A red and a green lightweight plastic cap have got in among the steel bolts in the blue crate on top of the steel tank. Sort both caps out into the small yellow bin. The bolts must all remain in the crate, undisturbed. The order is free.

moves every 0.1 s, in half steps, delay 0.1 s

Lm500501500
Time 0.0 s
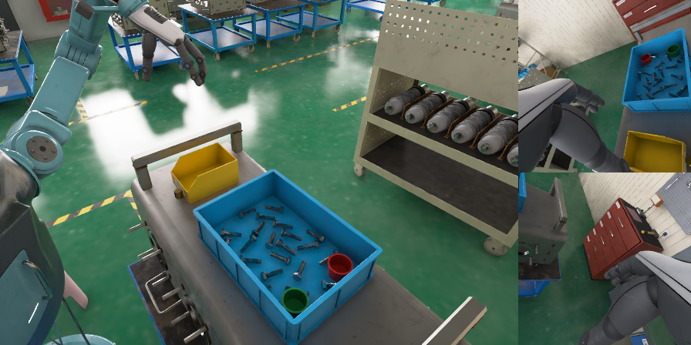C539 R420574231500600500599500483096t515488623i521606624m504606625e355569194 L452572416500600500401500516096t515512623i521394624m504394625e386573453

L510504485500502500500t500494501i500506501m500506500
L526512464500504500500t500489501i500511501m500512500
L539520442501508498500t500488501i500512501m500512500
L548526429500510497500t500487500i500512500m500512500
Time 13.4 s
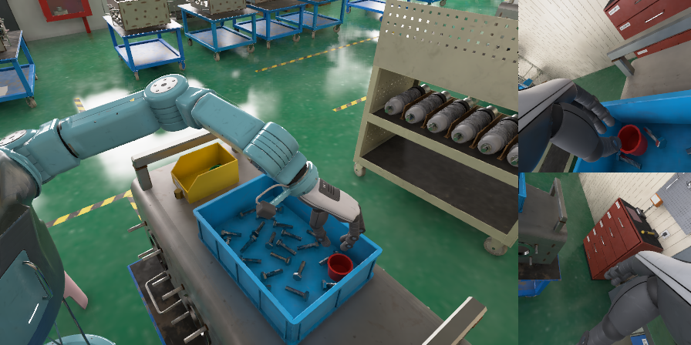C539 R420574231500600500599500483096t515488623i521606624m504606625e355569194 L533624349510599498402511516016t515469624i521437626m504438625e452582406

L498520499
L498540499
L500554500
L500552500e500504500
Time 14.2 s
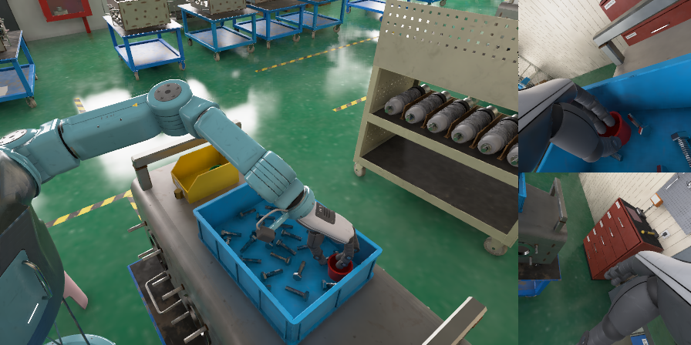C539 R420574231500600500599500483096t515488623i521606624m504606625e355569194 L533639349511599498402511516016t515469624i521437626m504438625e453586407

hold
L500502500
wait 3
Lt500496500i500507499m500505500
hold
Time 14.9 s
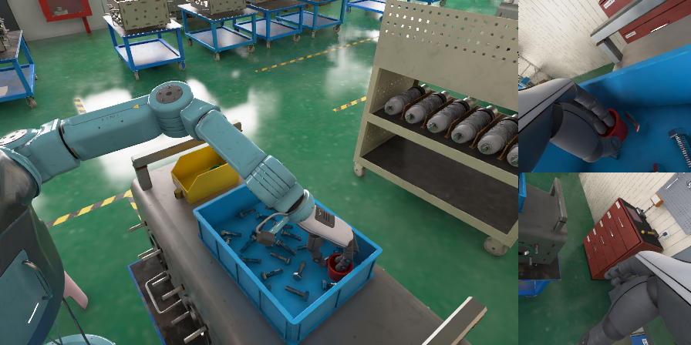C539 R420574231500600500599500483096t515488623i521606624m504606625e355569194 L533640349511599498402511516016t515469624i521438626m504438625e453586407

Li500506500m500505500
Lt500496500i500504500m500505500
Li500505500m500505500
Lt500496500i500505500m500506500
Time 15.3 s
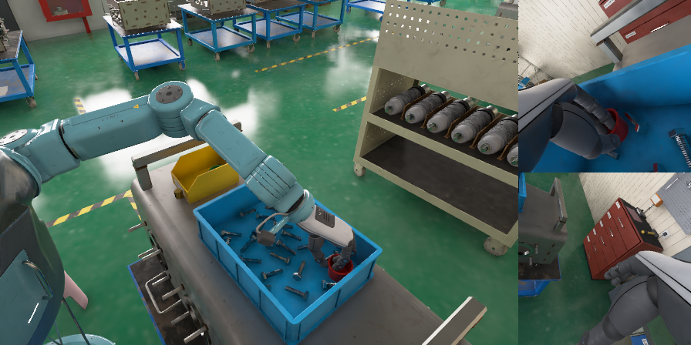C539 R420574231500600500599500483096t515488623i521606624m504606625e355569194 L533640349511599498402511516005t515465624i521445626m504444626e453586407

Lt500498499i500502499m501501499
L500502500t500494498i499503498
Lt501492497i499504497m500500498
Lt501492498m500503499
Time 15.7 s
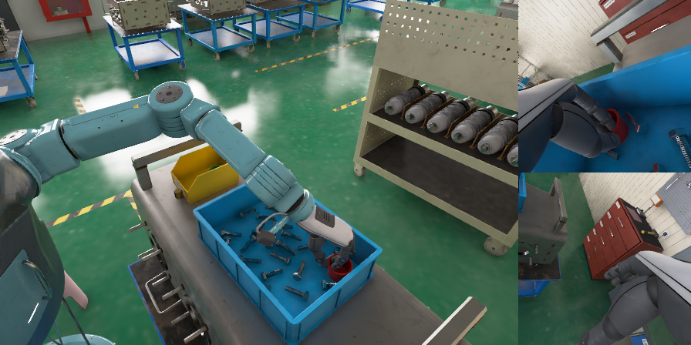C539 R420574231500600500599500483096t515488623i521606624m504606625e355569194 L533640349511599498402511516003t515464624i521447625m504445625e453586407

L500488500i500504499
L500466500
L495440504i500505499
L487422511
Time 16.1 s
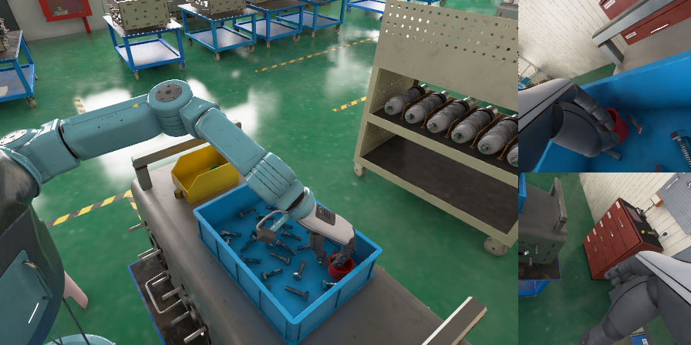C539 R420574231500600500599500483096t515488623i521606624m504606625e355569194 L533635349511599498402511516001t516463624i521447625m504446626e452583407

L470422525500502500500
L449434544502504501500e466478562
L431452559502504501500e455488581
L423466566499504502500
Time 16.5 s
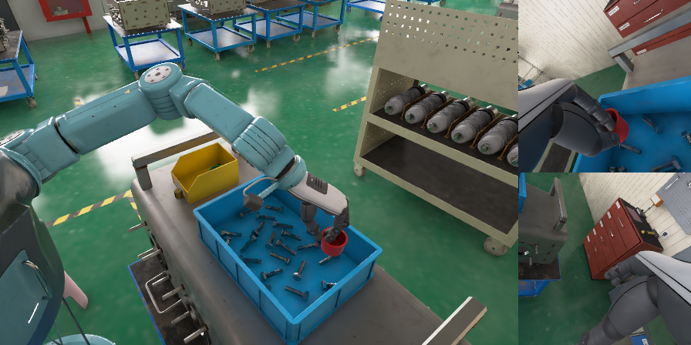C539 R420574231500600500599500483096t515488623i521606624m504606625e355569194 L525621356511599498402511518001t516463624i521447625m504446626e446578418

L421476566499504502500
L417486568500506503500
L418494569502506501500
L418498569502506501500
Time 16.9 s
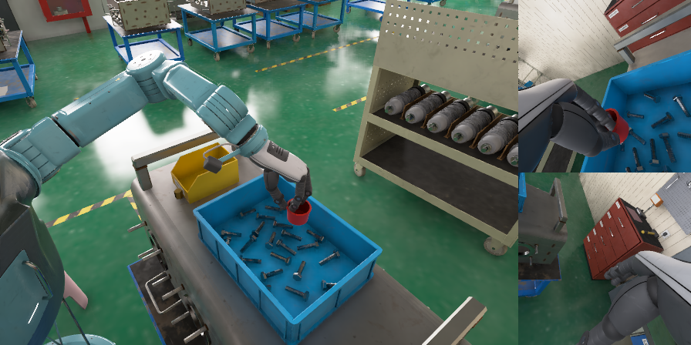C539 R420574231500600500599500483096t515488623i521606624m504606625e355569194 L508616370511599498403511522001t516463624i521447625m504446626e432578436

L417500571500506503500
L416502570500506503500
L417502571500506503500
L418502569499506502500
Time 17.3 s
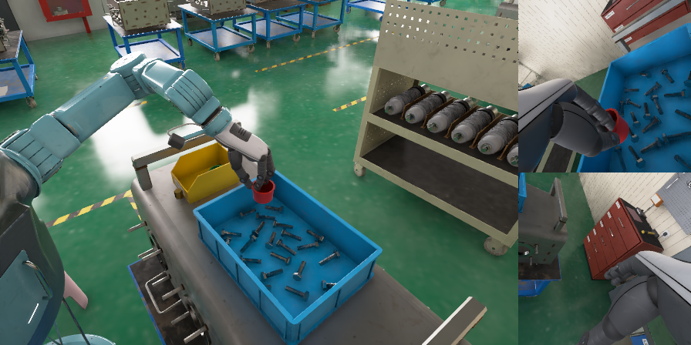C539 R420574231500600500599500483096t515488623i521606624m504606625e355569194 L490616384511599497404511525001t516463624i521447625m504446626e414586449

L418500569499506502500
L417500568502506501500
L417502568502506501500e413568522
L418504569500504503500e412566513
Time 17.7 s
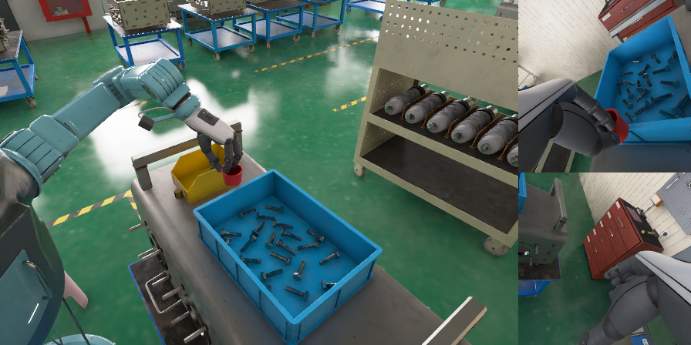C539 R420574231500600500599500483096t515488623i521606624m504606625e355569194 L473616398511599497405512530001t516463624i521447625m504446626e396601456

L422506567500504503500
L430510560
L442510550500504503500
L455514539
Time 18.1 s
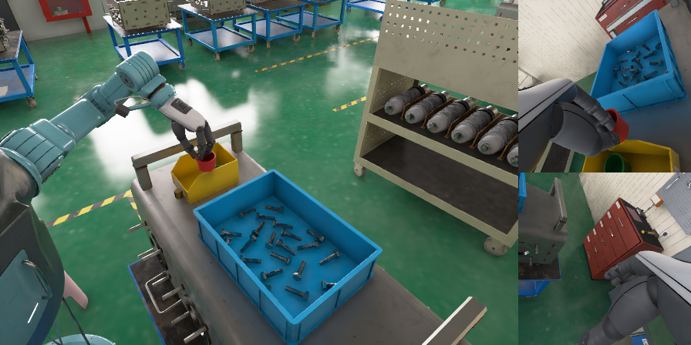C539 R420574231500600500599500483096t515488623i521606624m504606625e355569194 L457617411511599496406511532001t516463624i521447625m504446626e380614456

L471512526t499493498
L487506511
L496502502
hold
